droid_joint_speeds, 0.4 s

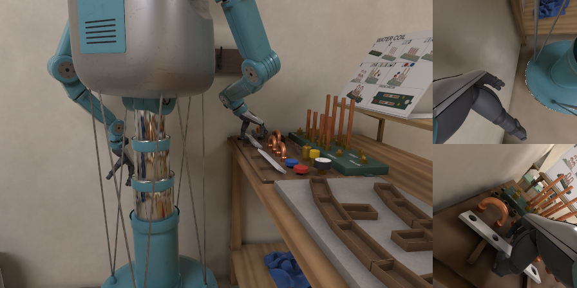R joints 28 17 -67 75 -4 -85 113, 414 -181 773, 0 0 -100, 61 -79 0, 22, tips 16 21 106, 17 72 107, 6 43 74. L joints -26 15 -15 74 5 -37 17, 71 255 622, -52 0 -85, -85 0 52, 96, tips 15 12 123, 21 -106 124, 4 -106 125. Torso joints 438. Base. Camera -720 -690 1078, 83 50 -25, 52 -85 0

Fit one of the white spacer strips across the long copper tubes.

[0.00, 0.01, 0.01, 0.00, 0.02, 0.02, -0.02, 0.81, 0.001, -0.002, 0.002, -0.001, 0.005, 0.003, -0.001, 0.000, 0.005, 0.00, 0.00, 0.00, 0.00, 0.00, 0.00, 0.00, 0.00, 0.000, 0.000, 0.000, 0.000, 0.000, 0.000, 0.000, 0.000, 0.000, 0.000, 0.000, 0.000, 0.000]
